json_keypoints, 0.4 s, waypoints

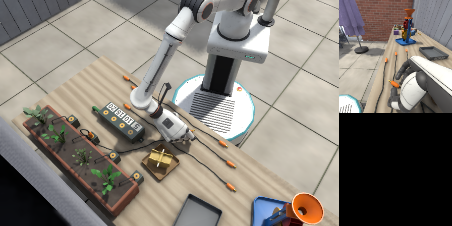R 589 -106 28, -40 34 -85, 65 76 -1, 16, tips 24 40 155, 25 93 157, 9 62 105, -14 58 94, -31 56 84. Base. Camera 1199 -40 1086, -53 -13 -83, -26 96 1
{"arm": {"points": [637.4, -146.3, 130.4, 577.1, -119.7, 28.5, 600.6, -92.0, 28.3], "thumb": [23.9, 39.9, 155.0], "index": [24.5, 93.4, 156.6], "middle": [9.0, 61.8, 105.0], "ring": [-13.8, 57.6, 93.6], "little": [-30.5, 55.9, 84.3]}, "base": [0.0, 0.0, 0.000]}

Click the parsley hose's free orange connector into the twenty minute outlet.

{"arm": {"points": [641.2, -140.6, 121.3, 581.0, -113.9, 19.4, 604.3, -86.4, 19.2], "thumb": [24.1, 40.8, 154.9], "index": [24.1, 93.1, 156.6], "middle": [8.9, 62.1, 104.9], "little": [-30.3, 55.9, 84.1]}, "base": [-0.2, -0.5, 0.000]}
